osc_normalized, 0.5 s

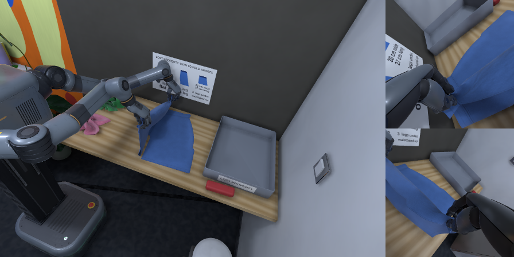R 466 296 256, -18 -1 -98, 93 33 -17, 0, tips 15 51 121, 25 66 124, 6 67 124, -14 63 121. L 471 694 137, -17 -1 -99, -98 -11 17, 1, tips 17 -34 124, 24 -52 125, 6 -52 125, -13 -48 121. Base. Camera 870 -349 954, -15 71 -69, 93 33 14

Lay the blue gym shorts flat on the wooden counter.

[0.000, 0.000, 0.000, 0.000, 0.000, 0.000, 1.00, 0.000, 0.000, 0.000, 0.000, 0.000, 0.000, 0.000, 0.000, 0.000, 0.000, 0.000, 0.000, 0.000, 0.000, 0.000, 0.000, 0.000, 0.000, 1.00, 0.000, 0.000, 0.000, 0.000, 0.000, 0.000, 0.000, 0.000, 0.000, 0.000, 0.000, 0.000, 0.190, 0.000, 0.000]
